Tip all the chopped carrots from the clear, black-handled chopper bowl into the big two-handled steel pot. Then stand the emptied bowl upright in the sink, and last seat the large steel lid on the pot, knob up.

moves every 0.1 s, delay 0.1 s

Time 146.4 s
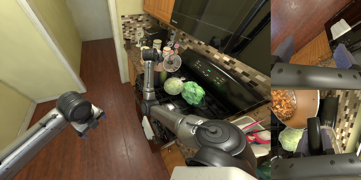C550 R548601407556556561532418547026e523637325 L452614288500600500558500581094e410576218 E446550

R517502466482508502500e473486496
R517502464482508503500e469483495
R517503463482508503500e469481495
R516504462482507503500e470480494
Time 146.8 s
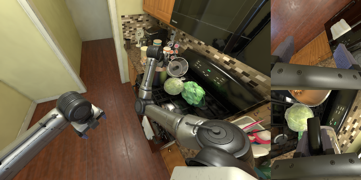C550 R555603391558574536542436564026e510630323 L452614288500600500558500581094e410575218 E446550

R516505461482507503500e472479494
R516506459482508504500e473477494
R516507457482508504500e475476494
R516508456482508505500e476474495
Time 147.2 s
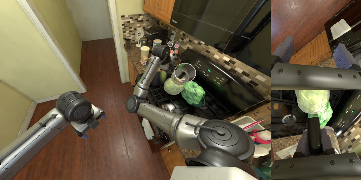C550 R562606374554584510553457573026e499620320 L452614288500600500558500581094e410575218 E446550

R515508456482508505500e478472496
R515509455482508505500e477467496
R514509454483507506500e479462497
R513509454483507506500e485467499
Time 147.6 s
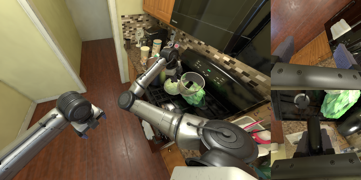C550 R568610355545588484563481575026e489607318 L452614288500600500558500581094e410575218 E446550

R512508458484506505500e495482502
R510507467487505504500
R507504477491504503500
R504501488
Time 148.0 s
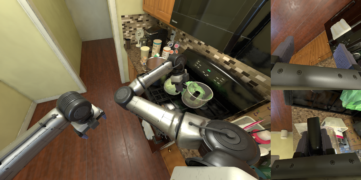C550 R571613342537587467569498573026e488603319 L452614288500600500558500581094e410576218 E446550

hold
R501499499
hold
R500499500499500499500
B497502499
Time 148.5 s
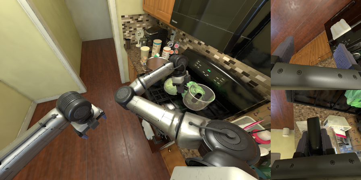C550 R572613340536586465570500572026e488603319 L452614288500600500558500581094e410576218 E446550

B493505498
B488508498
B483512497
B478516495
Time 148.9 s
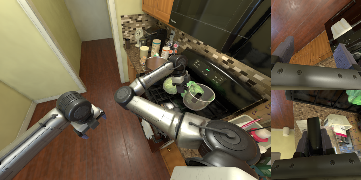C550 R572613340536586464570500572026e488603319 L452614288500600500558500581094e410576218 E446550

B473519494
B468522493
B464525492
B460528491
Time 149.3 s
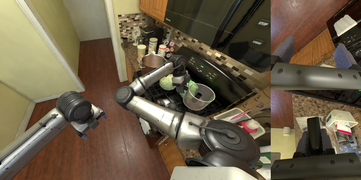C550 R572613340536586464570500572026e488603319 L452614288500600500558500581094e410576218 E446550

B456530490
B452532489
B449534489
B445535489
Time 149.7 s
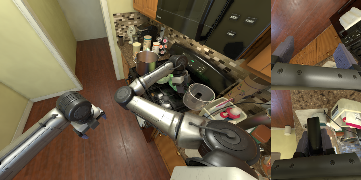C550 R572613340536586464570500572026e488603319 L452614288500600500558500581094e410576218 E446550

B442536488
B440538487
B438538486
B437538486
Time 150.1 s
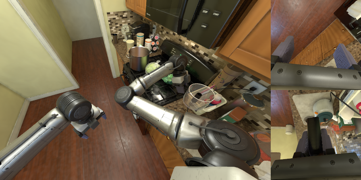C550 R572613340537586464570500572026e488603319 L452614288500600500558500581094e410575218 E446550

B435538486
B434537487
B434537487
B434536486
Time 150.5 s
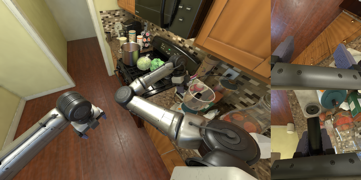C550 R572613340536586464570500572026e488603319 L452614288500600500558500581094e410575218 E446550

B434535486
B435534487
B437532488
B439530488
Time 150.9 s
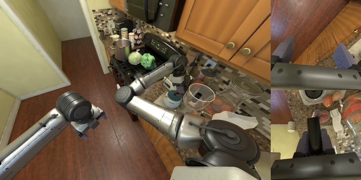C550 R572613340537586464570500572026e488603319 L452614288500600500558500581094e410575218 E446550

B442528488
B445526488
B448524489
B451522490
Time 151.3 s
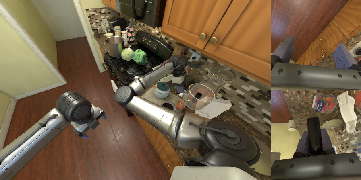C550 R572613340536586464570500572026e488603319 L452614288500600500558500581094e410575218 E446550

B456519492
B460517493
B465515493
B470513494
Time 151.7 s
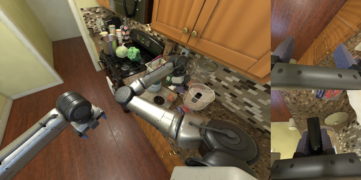C550 R572613340537586464570500572026e488603319 L452614288500600500558500581094e410575218 E446550

B476510495
B481508496
B487505497
B492503499
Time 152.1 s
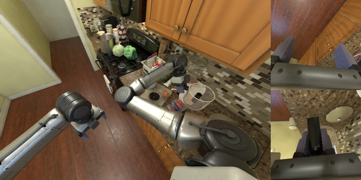C550 R572613340537586464570500572026e488603319 L452614288500600500558500581094e410575218 E446550

hold
B496502499
B491503497
B484506496
